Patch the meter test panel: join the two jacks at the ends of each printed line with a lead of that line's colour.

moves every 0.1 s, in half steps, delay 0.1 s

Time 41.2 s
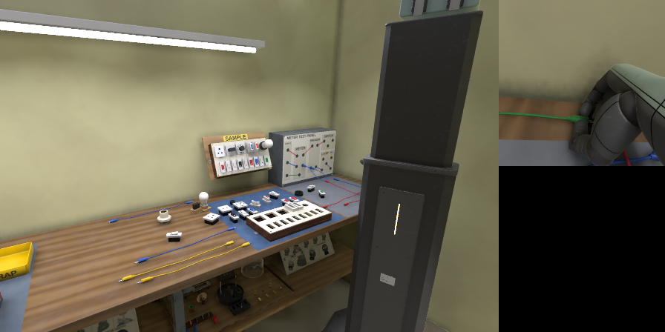C515 R695636629505589544596484521001t523540628i525568631m508552589r487549580e662568511

Rt500505498i501495497m500500496r500500496
Rt500506498i501494497
Rt500507498i501493497m500500496r500500496
Rm500500496r500500497
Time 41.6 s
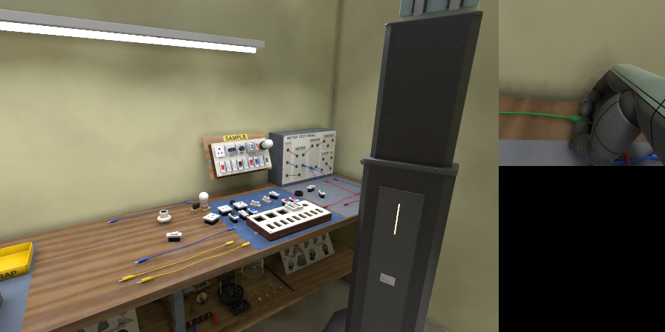C515 R695636629505589544596484521000t523541627i525567630m508552586r487549576e662568511

Rm500500496r500500497
Rm500500496r500500497
R502502498m500500496r500501497
R493488486500502500500m500500496r500501497
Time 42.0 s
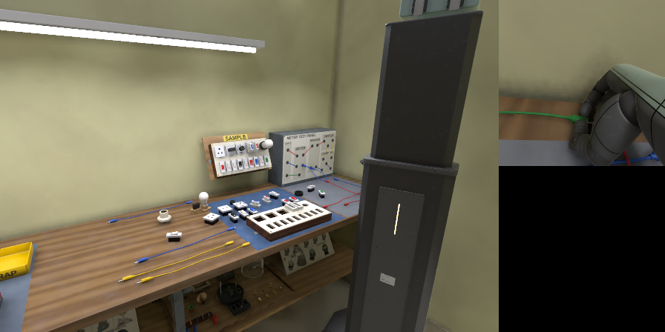C515 R695636629505589544596484521000t524541628i525567631m508552580r487549572e662568511

R485468469500504498500
R469460437500504496500i501494497m500501498r499501498
R456464406500508498500t500507497r499501498
R451472388502512500500m500502499r500501498
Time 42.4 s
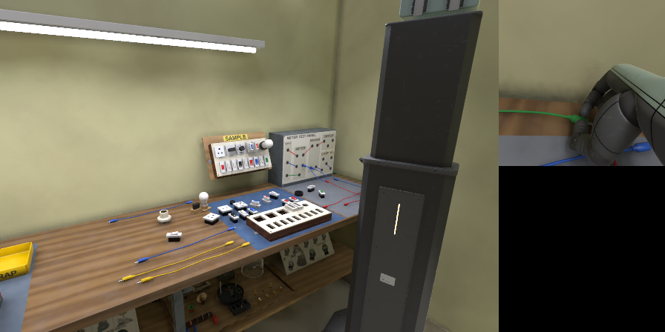C515 R691631622508589544597483519000t523541628i525567631m509552577r487550569e662568503

R451478384502512500500r500501499
R453480392502514502500
R456478400504518504500
R448480420504522504500
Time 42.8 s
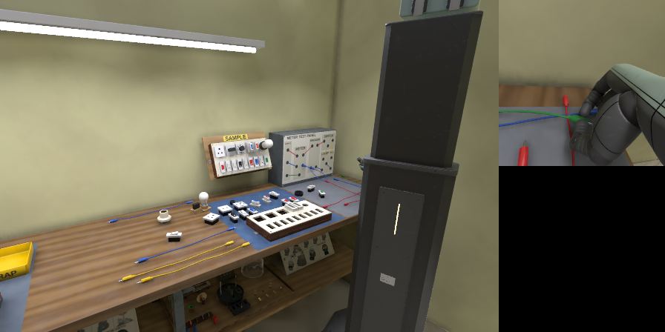C515 R680625598512588545598482509000t523541628i525567631m508554576r486551567e668566485

R434486455502528504500
R421494485500530506500
R413504514498530504500
R409512536496528502500
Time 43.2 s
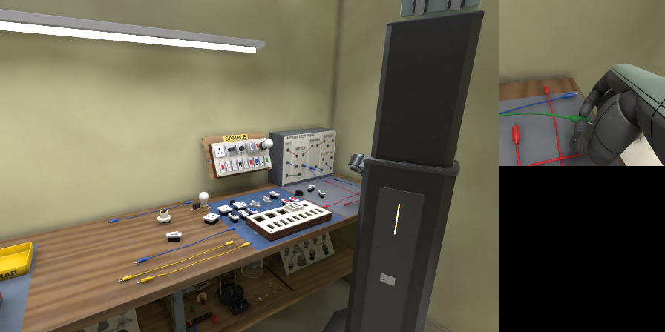C515 R667622586519587546598485489000t523541628i525567631m508554576r486551567e672566489

R410516548496524502500
R416518550496522502500t501508497i502492497
R422520549494520500500
R430522547494518502500
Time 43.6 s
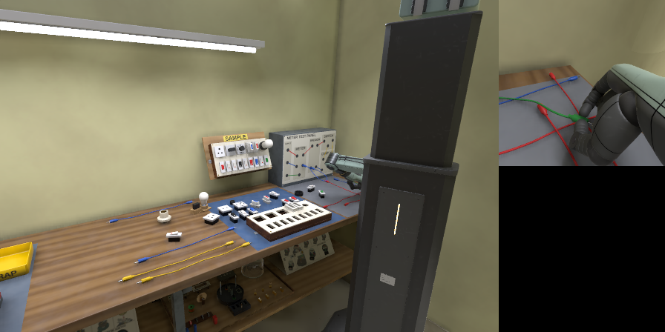C515 R648625595527588540594485470000t523542628i525567631m508554576r486551567e656568512

R442522541496514502500
R449524534496512502500
R453524532496510502500
R461528528498508502500
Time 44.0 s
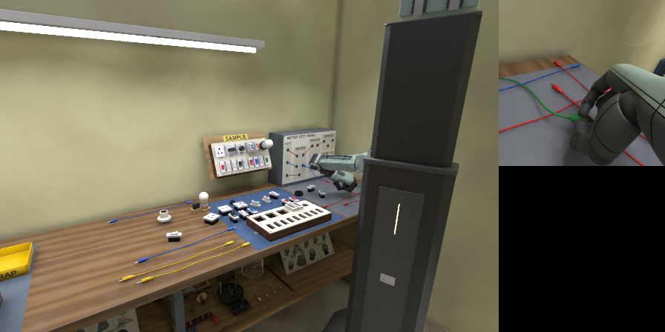C515 R635631604532589534590483459000t523542629i526566632m508554576r486551567e640562530

R471534521498506502500t501506497i501494496
R485524513t500502499i500498499
Rt500499500i500501500
hold
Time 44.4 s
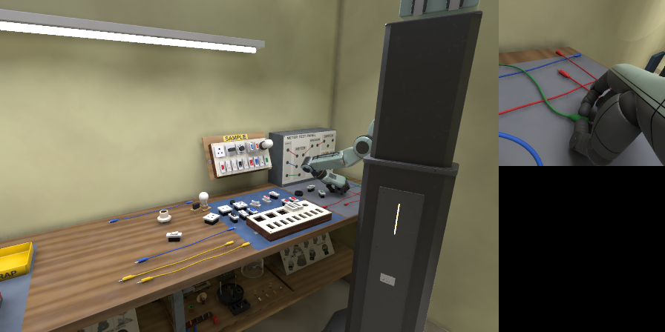C515 R628636609533589531588483455000t523542628i526567631m508554576r486551567e631555542

Rt500498500i500501500
Rt500498500
Rt500496501i500503501
Rt500491501i499508500m500499503r500499503
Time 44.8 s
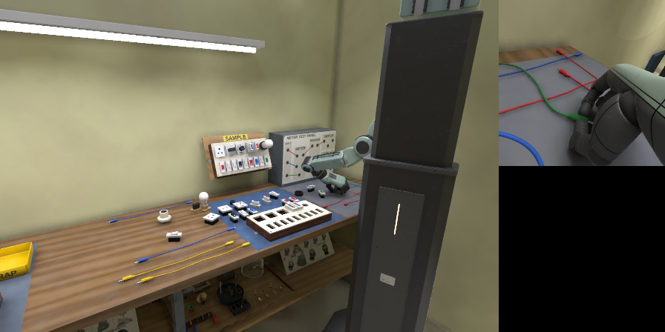C515 R628636609532589531588484455001t523541628i526568631m508554576r486551567e631556542

Rt499490501i499510499m500499507r500498507
Rt498490502i498506499m500500507r500497508
Ri498501499m499500507r500498507
Rt497495501i499498500m499499506r500499505
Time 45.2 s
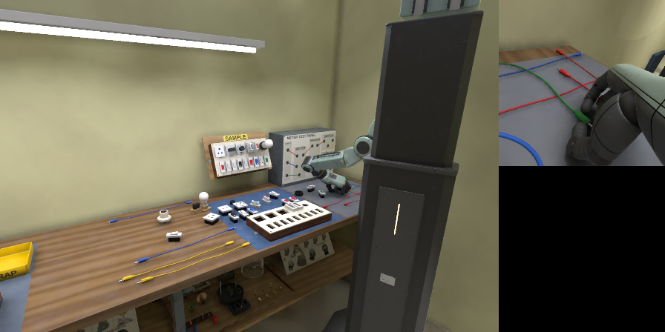C515 R629636609532589532588484455012t524535627i525578631m508553582r486549574e631556541

Rm500499505
Rr500500502
Rt497496502m500500502
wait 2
R500506498t497496501
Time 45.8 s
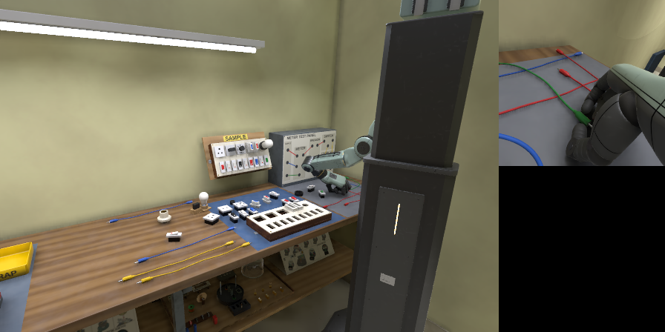C515 R629636609532589532588485455011t523534627i524576631m508552590r486548580e631556541

Rt496497501
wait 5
Rt496497501
Rt496497500
hold
Rt496497500
hold
R502500502t498497502
R509482512498492498500t499500502
R521466527500484500500t500501502
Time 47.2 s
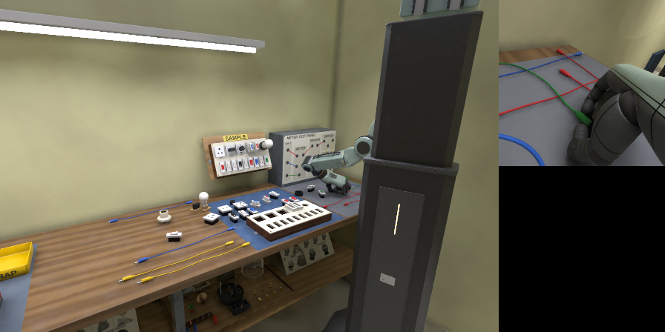C515 R629636610531590532588485456012t521533628i524576631m508552590r486548580e631556541

R540458550502472502500t501504501
R555458572502462502500t501501499i500498499m500500499
R564464583502458504500t501502500i500501500m500501500
R566472589502456504500t500501500i500501500m500500501
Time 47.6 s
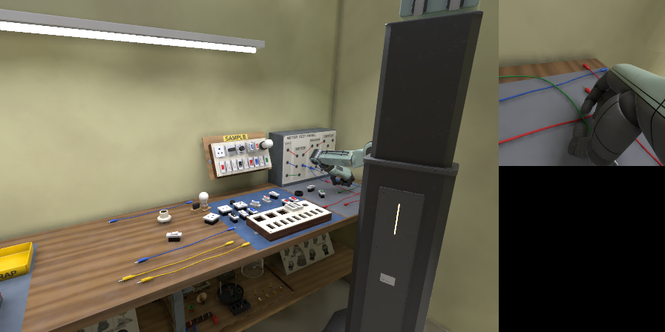C515 R638627623521590538596487477009t522536628i524575630m508552589r486548580e640561536

R566476591502454504500m500500501
R566478593502454506500
R568478593502454506500
R568480591500454504500
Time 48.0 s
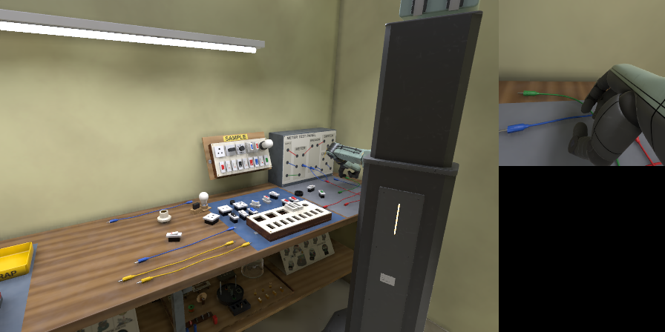C515 R653622646501591541599493515008t522537629i524576631m508552590r486548580e652563533

R564486593500454504500
R556496590502460504500
R537516568502472504500
R518526545502484502500
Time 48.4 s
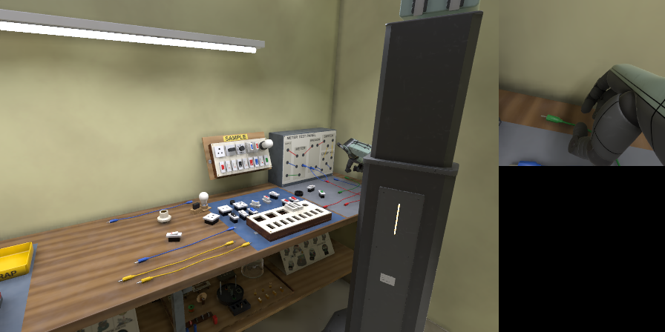C515 R664621663487591539591496541008t522537629i524576631m508552590r486548580e656562539

R507518520502492500500
hold
R500500498
hold
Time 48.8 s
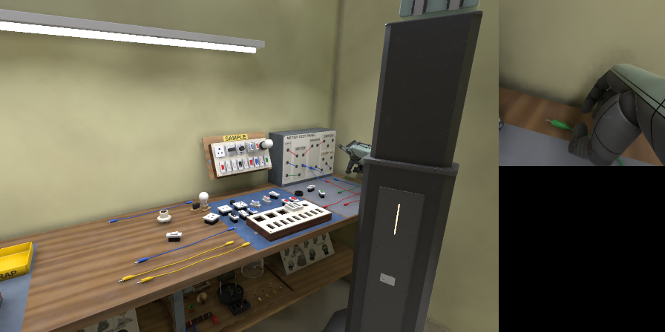C515 R665624667484591538589496546008t522537629i524576631m508552590r486548580e658560543

R498504506498506502500t500498500i500501500
R491512520494522508500
R483520533491538514500t500499500
R483530531491534512500
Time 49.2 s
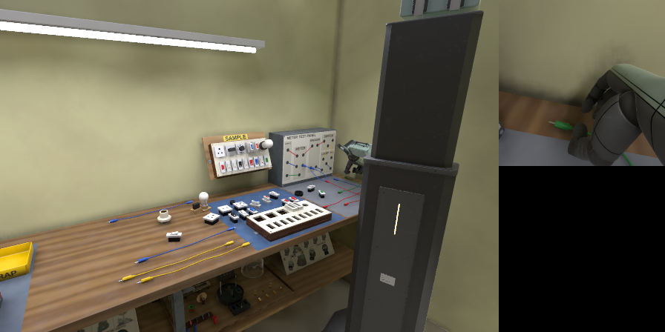C515 R664626669485591538594501535010t522535629i524577631m508552590r486548580e657558548

R489536525494522508500
R495538518496514506500
R497532512498508504500
R498528506t500502500i500498500
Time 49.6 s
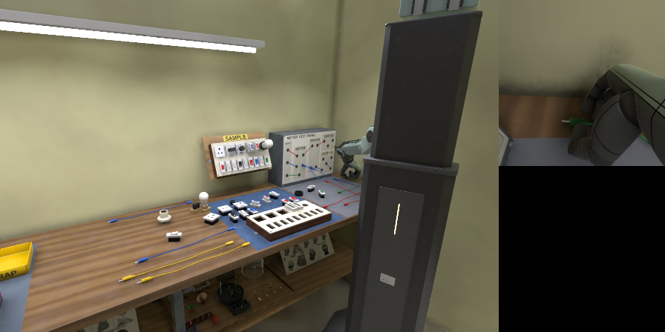C515 R662634675485592537598508519010t522536629i524577631m508552590r486548580e653548564

R498518500t500505500i500495500
hold
Ri500495500
Ri500495500
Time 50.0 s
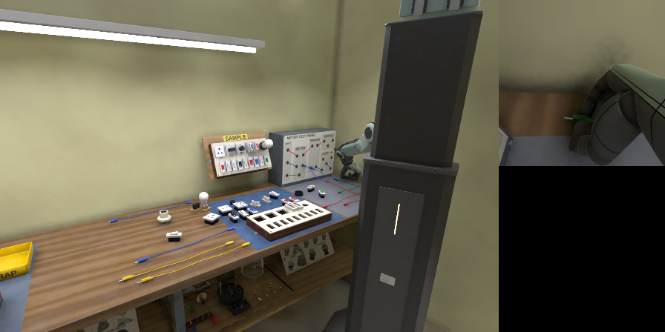C515 R661637675485592537598509519004t522540629i524573630m508552590r486548580e652545568

R500502500t500501500
Rt500502500i500496501
Rt500500499i500499500
Rt500503498i500498498m500500498r500501498
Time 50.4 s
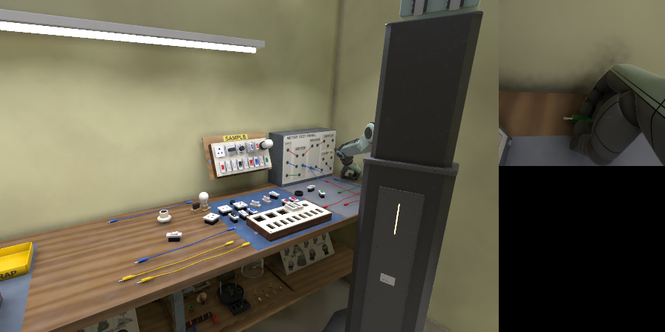C515 R661637675485592537598509519001t522541629i524569631m508552590r486548580e652545568

Rt501505497i501495497m500499496r500500496
Rt501506497
Rt501505498i501496499m500500496r500500497
Rt500503499i500498500m500500496r500500497
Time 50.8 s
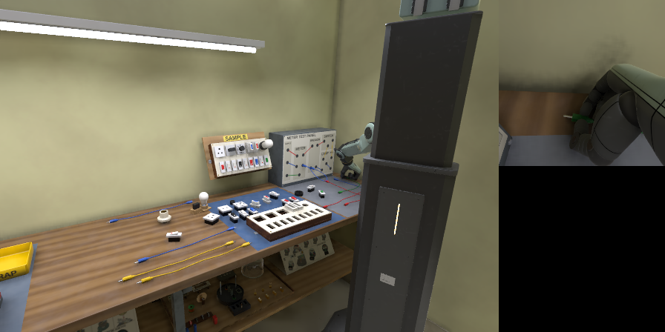C515 R661637675485592537598509519000t523541628i525568629m508552586r486548576e652545568

Rm500500496r500500497
Rm500500496r500501497
R500498500r500501497
R494480496
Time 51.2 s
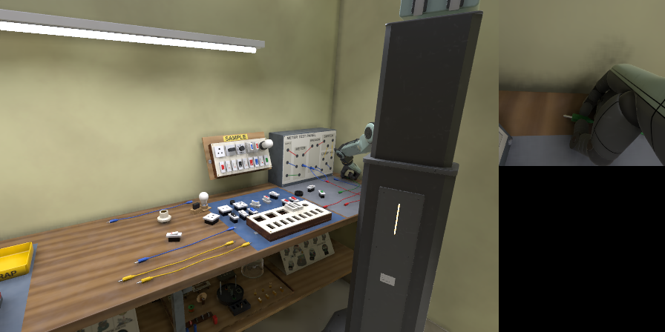C515 R661637675485592537598509519000t523542628i525568630m508552580r486549571e652545568

R488460491500498502500t500503499i500497499m500501498r500501499
R481450485500496502500t500503499r500501499
R475446477500494502500t500504499i501496498m500501498r500501499
R469442475498494504500t500505499i501495498m500501498r500501498
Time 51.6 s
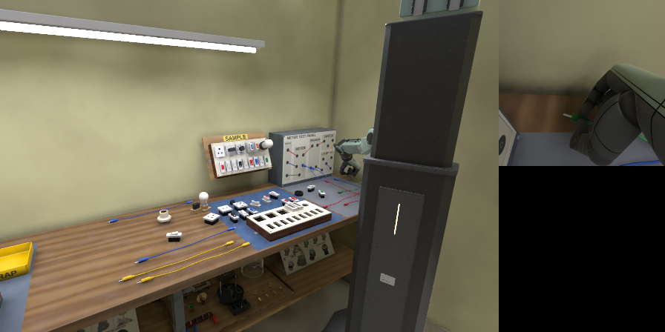C515 R657626672483591537597510521000t523542628i525568630m508553578r486550570e652552558

R463440472498492504500t500506498i501494497r500501498
R452434466498490504500t500506497
R444428458498486506500t500506497i501493496m500500499
R432424453498482508500
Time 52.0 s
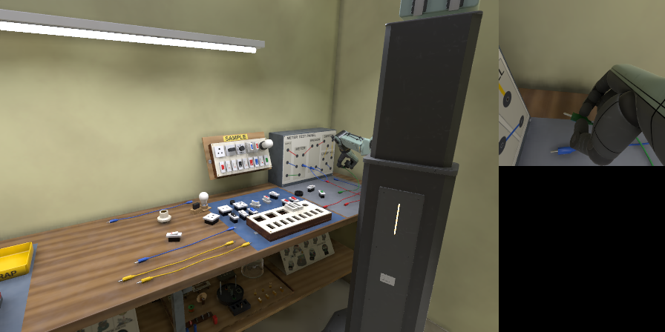C515 R649614666478591534596513527000t523543628i525567631m508554577r486551568e652556551

R424426449496480508500t500507497
R414434448496474506500
R406444448496470506500
R400460448496466508500
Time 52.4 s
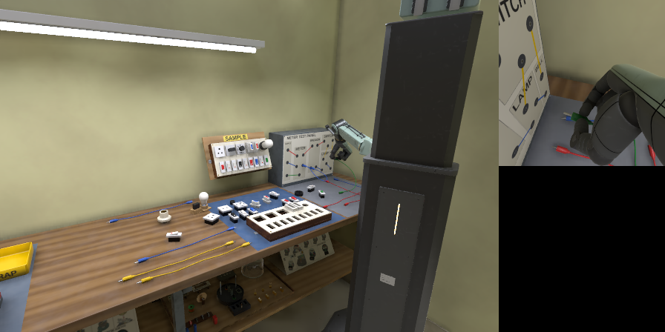C515 R631599654468590529589518542000t523543628i525567631m508554576r486551568e650560542

R394470451494464508500
R390486451494462506500
R388498453494462506500
R390516455494466508500
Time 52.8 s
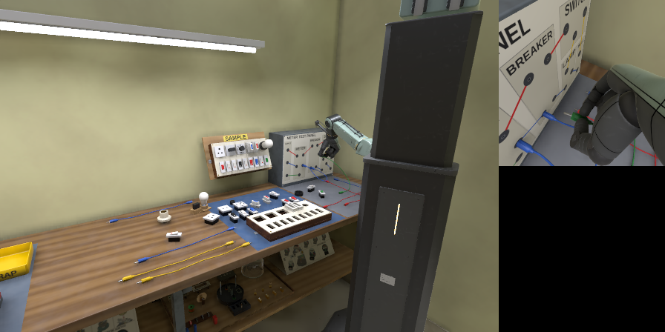C515 R607593643458590516574523564000t523543628i525567631m508554576r486551568e647561537

R392532459494474508500
R404560466492494506500
R423584477492514506500
R458600498494532508500
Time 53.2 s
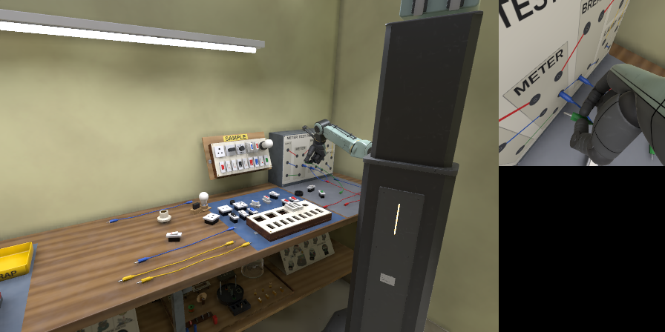C515 R585603635453588507565530570000t523543628i525567631m508554576r486551568e642561536

R491604514496542506500
R515582525498532504500
R527552527500516502500
R521522517500506502500
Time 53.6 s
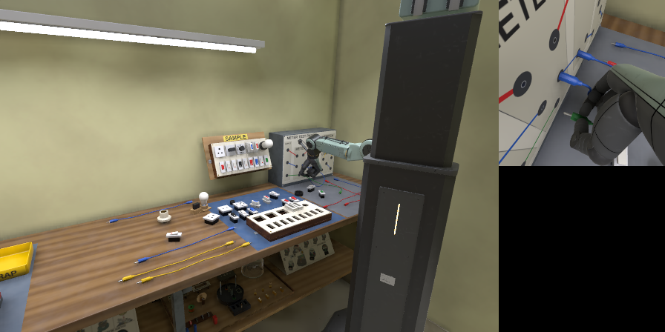C515 R583622638452586516578534552000t523543628i525567631m508554576r486551568e638559539

R510508506t500506497i501494497
Rt500504498i501496498r500501499
Rt500503499r500500501
Rm500500501
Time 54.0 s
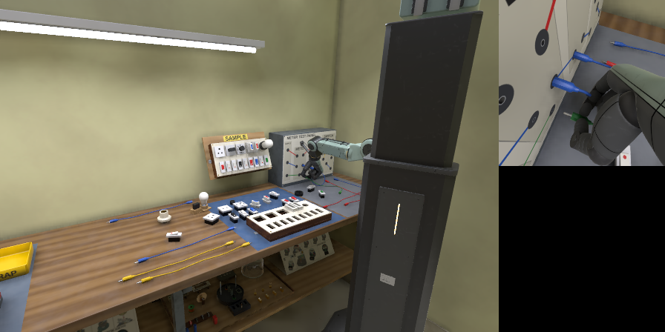C515 R585624640452586516579534551000t523543628i525568631m508554576r486552568e638559540

R494498504m500500502
R490498508498500498500r500499501
R489498513
R491500512498500498500
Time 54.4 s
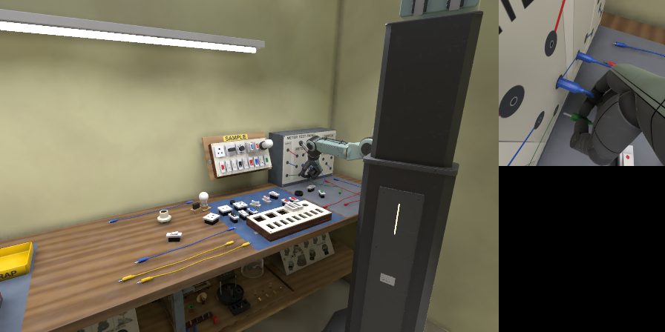C515 R584624641453587516579534551000t523543629i525567631m508554578r486551569e637558541

R492500510
R494500508
R496498508
R496500506
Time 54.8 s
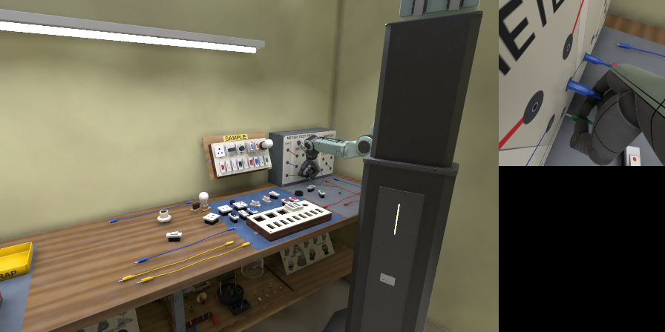C515 R582624643453587515579534551000t523543629i525567631m508554578r486550569e635556544

R498500504
hold
hold
hold
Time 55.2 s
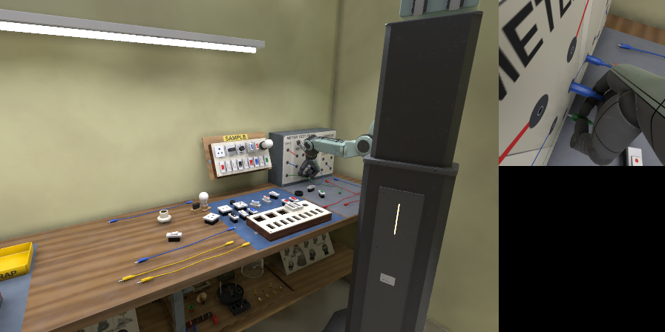C515 R582624644453587515579534551000t522543629i525568631m508554578r486550569e634555545

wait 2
R498500500506504504500t501506497i501494497m500499501r500500501
R498498502512506507500t501510495i502490495
Rt502514493i503486492m500500499r500501499
R498498506504500504500t501512495i502488494m500501498r500501498
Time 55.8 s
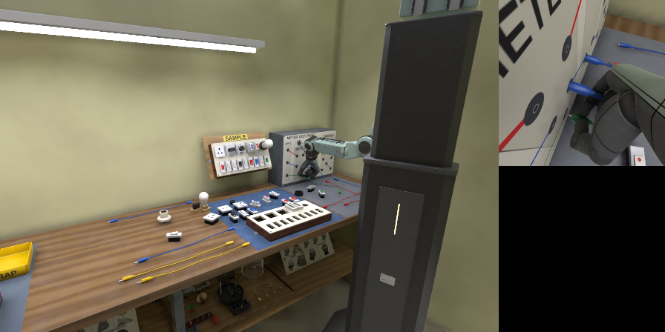C515 R582624644451585520580534550000t522543628i525567631m508553579r486550570e635557543

R496496508502500502500t502514493i502485492m500501498
R494494510t503517491i502483490
R493496512t504520489i504481488m500500499r500500499
R489496515t505522487i505479485
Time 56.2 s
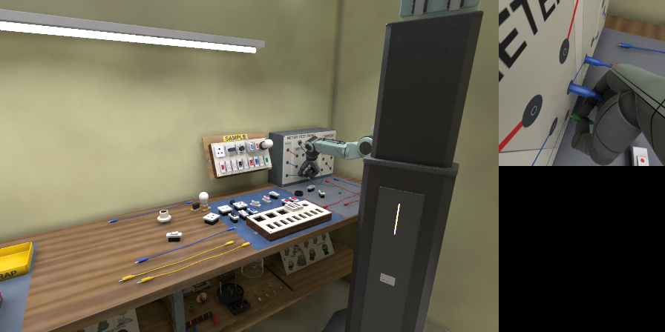C515 R581623645450584522579534551000t521544629i524567632m508554577r486551568e635557543

R489496517t505524485i505476483
R489494517t506525484i506475482
R487494519t506525485
R487496517
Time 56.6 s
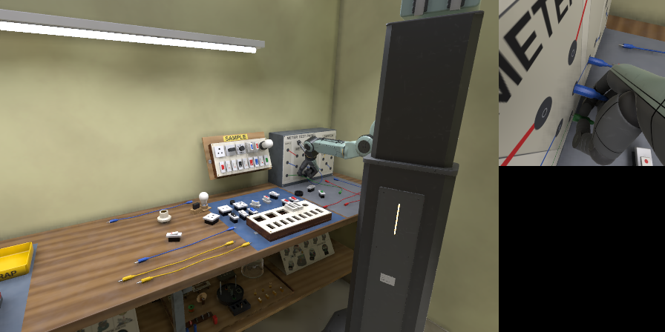C515 R580623646450584522579534550000t519544628i524568632m508554576r486551567e634555545

R489496517
R491494514
hold
hold
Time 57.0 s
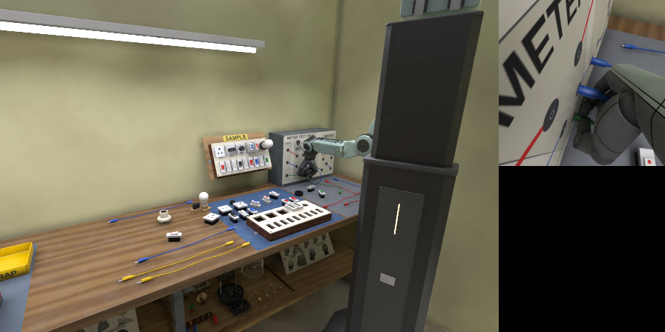C515 R580623647451584522580534550000t519544628i524568632m508554576r486551567e634555546

R496498506t506522487i505478484m500500501r500500501
R498500502t505511494i503489492m500499506r500498505
R500500500t503498499i500503497m500498509r500497509
R500498500t503493501i499508499m500500507r500500508
R502498500t502492501i498508499m500500507r500499507
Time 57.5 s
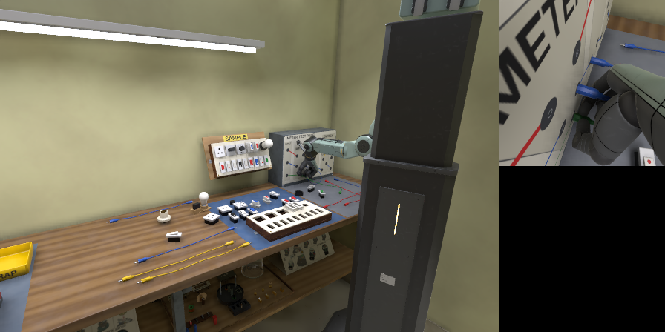C515 R580623647450584522579534551000t521543627i525570630m508552583r486549575e634555545

R504502496500498500500i498507500m500500505
R506502494t500498500i499502500
R506502494500498500500
Ri500499500
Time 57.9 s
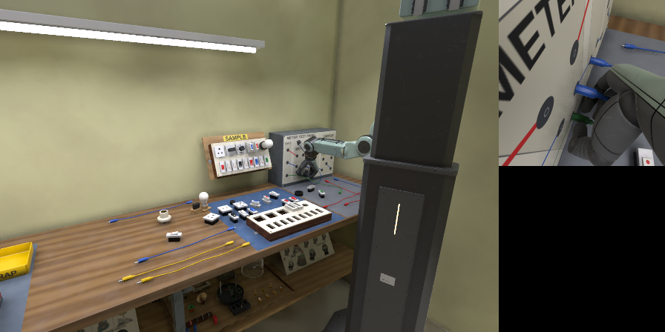C515 R580623646450584522579534551009t522536629i523577630m508552589r486548580e635556544

R500500502i500499500
Rt500502500i500499500
Rt500504500i501495500
hold
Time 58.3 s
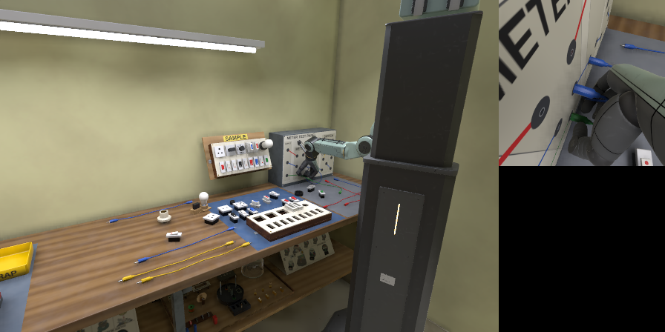C515 R581624646450584521579534552008t522537629i524576630m508552589r486548580e635556544

Ri501495500
Rt500501500i500495500
Rt500502500i500495500
Rt500503500i500495500
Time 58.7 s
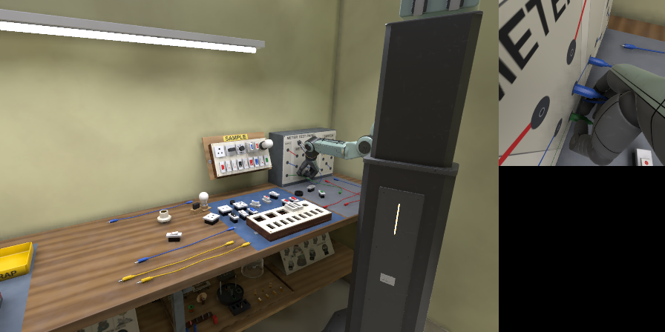C515 R581624646450584521579534552001t522541629i524570630m508552589r486548580e635556544

Rt500499500i500499500
Rt501509496i502491495m500500499r500500498
Rt502519490i504483489m500500496r500500496
Rt503525485i505477484
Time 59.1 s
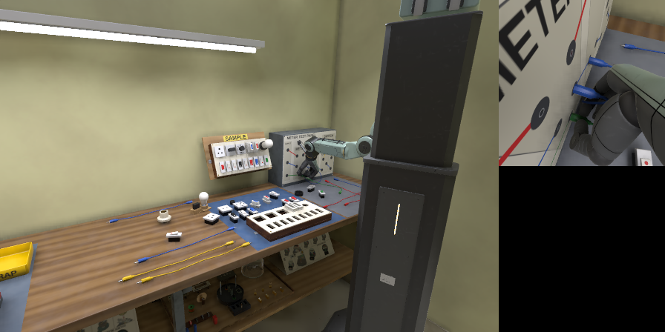C515 R581624646450584521579534552000t522542628i525567631m508552589r486548579e635556544

R498498500t503523487i505478486m500500496r500500496
R498498502t503519489i504481488m500500496r500500497
R498498504t502515492i503484491m500500496r500500497
R496496506i503485491m500500496r500501497
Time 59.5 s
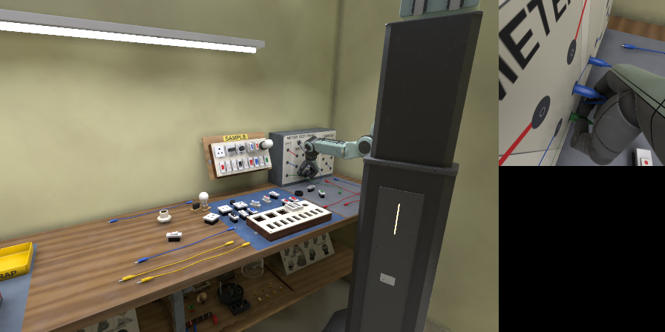C515 R581624646450584521579534552000t522543629i524567631m508552583r486548574e635556544

R494496508t502517491i503483489m500500496r500501497
R490494510t502520489i503480487m500500496r500501497
R489494513t503522487i504478485r500501497
R489494515t504524486i505476483m500501498r500501498
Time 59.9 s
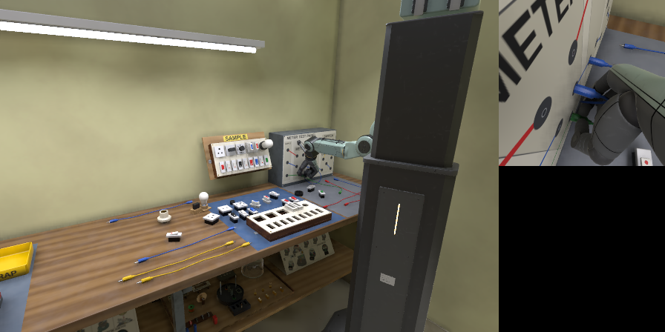C515 R580623646450584521579534551000t521544629i525567632m508552578r486549570e634556545

R487496513t505525485i506475482r500502498
R489496513m500501499
hold
hold
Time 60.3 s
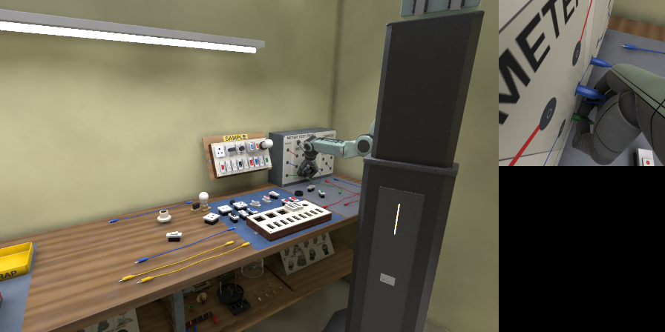C515 R580623647450584521579534551000t520544629i524567632m508554576r486552567e634555545

R491494514
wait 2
R494496506t505522487i505477484m500500501r500500501
R498498502t504511493i503489491m500499506r500498505
R500500500t502498499i500503497m500499510r500497508
R500500500500498500500t502493500i499508498m500501509r500499507
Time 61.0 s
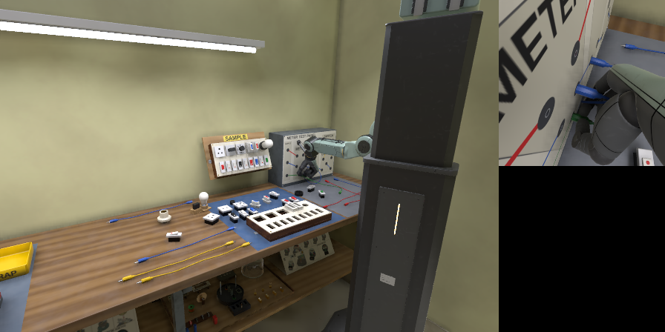C515 R580624646450584521579534552000t521544628i525568632m508553580r486550571e634556545

R502498498t501492501i498508500m500500507r500499507
R508498494t500497501i499503501m500500504r500499505
R517486485t500498500i500502500
R531468479502498500500t500499500i500501500
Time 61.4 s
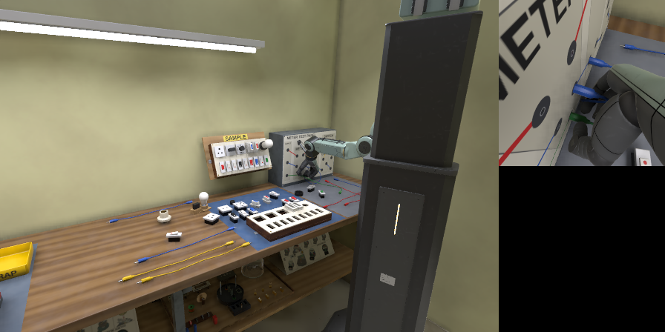C515 R582622645450584521578534552007t522538629i524575630m508553589r486548579e636557542

R547448476504490498500
R559432479506482498500
R566420495508472496500
R569412515514462493500
